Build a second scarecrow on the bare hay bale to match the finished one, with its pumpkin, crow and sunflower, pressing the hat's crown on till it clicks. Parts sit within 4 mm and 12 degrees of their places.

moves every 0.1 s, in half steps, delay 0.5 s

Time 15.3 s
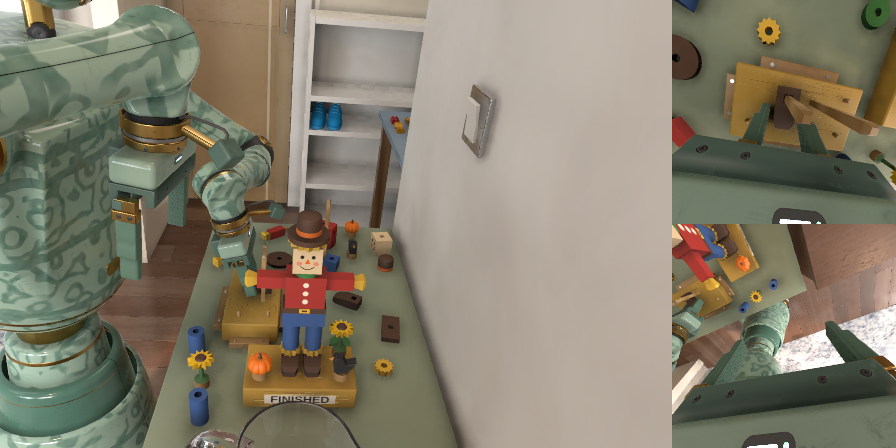C529 R452581376492600501487500401110e413535318 L471649452527596501504500400038e460608522

L534426518502476498500
L538422519502466498516
L542416518501456496500
L541422513501456496522
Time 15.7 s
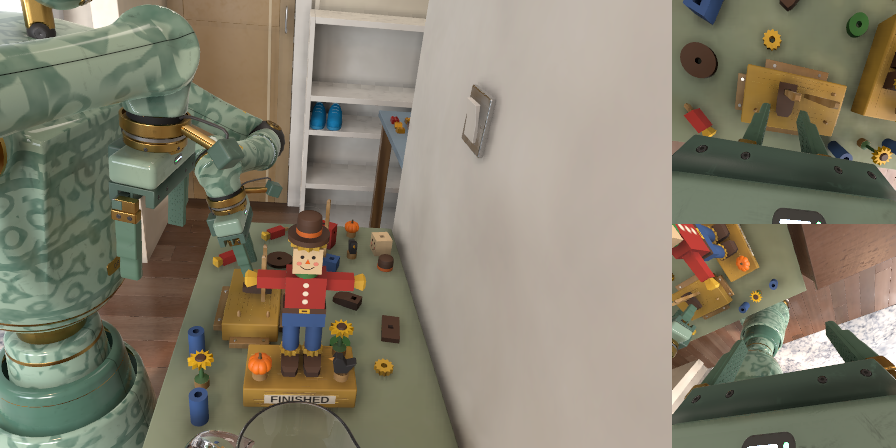C529 R452581376492600501487500401110e413534318 L470636452528596501504500400038e468597521

L534440506503462495500
L524462499501474496500
L514484497502486498500
L513502495502488500506e504502487
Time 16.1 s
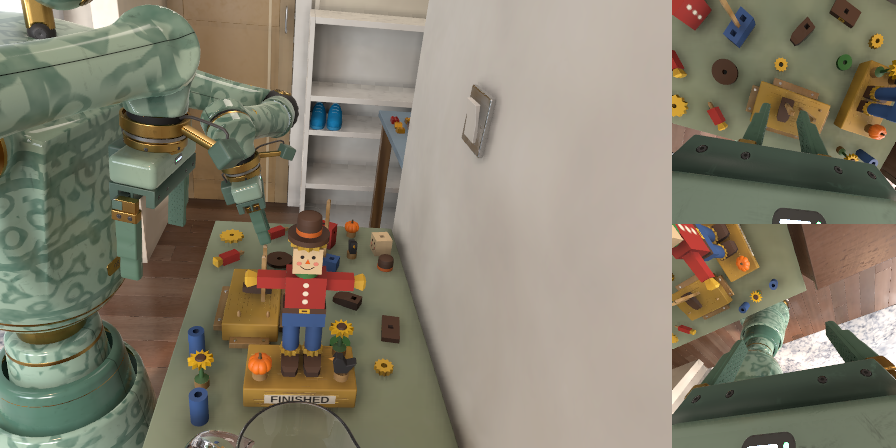C529 R452581376492600501487500401110e413535318 L477619455529596506521500402038e474579522

L521518492502482498500
L535538491501468496508
L546560493503456495500
L553576498503450495500
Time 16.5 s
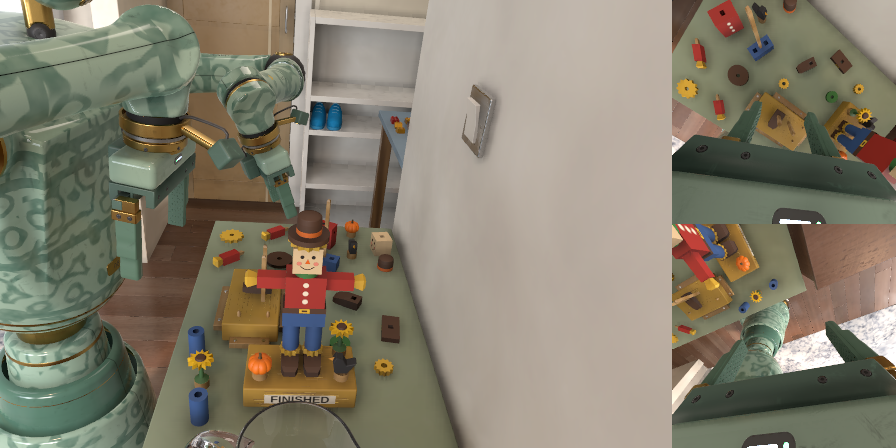C529 R452581376492600501487500401110e413535318 L485606457529595515547500412060e476561520

L557584499505448495500
L559590499505452495500e496564458
L563598498503462495500
L561602501501478496500
